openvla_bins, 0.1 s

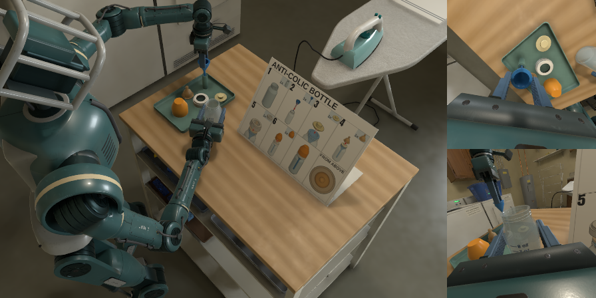R -34 -136 1475, 24 -77 59, 97 19 -15, 60. L -73 -329 1561, -1 61 80, -15 79 -60, 42. Base. Camera 1185, 0 -61 -80

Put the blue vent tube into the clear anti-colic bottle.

128 128 128 128 128 128 116 128 119 116 128 128 128 88 128 128 128
